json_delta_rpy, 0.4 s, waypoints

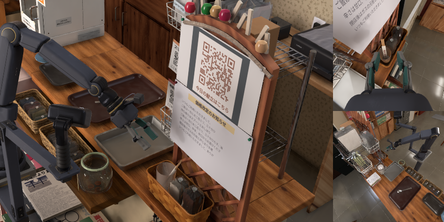R 453 -341 222, 40 -68 -61, -87 -50 0, 45. Camera -287 -1327 1224, 51 63 -58, 80 -59 6

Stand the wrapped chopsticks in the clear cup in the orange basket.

{"done": true}
